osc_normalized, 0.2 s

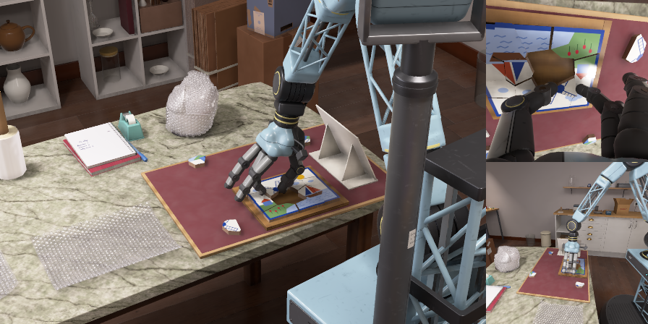R 589 -47 806, 5 19 -98, 17 97 19, 33, tips 0 -30 176, 30 106 171, 0 27 178, -30 106 170. Base. Camera -690 913 1878, 70 -48 -53, -57 -82 -2

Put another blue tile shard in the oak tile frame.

[0.000, 0.000, 0.000, 0.000, 0.000, 0.000, 0.75, 0.000, -0.014, 0.005, 0.000, 0.000, 0.000, 0.000, 0.023, 0.005, 0.000, 0.000, 0.000, 0.000, 0.000, 0.000]
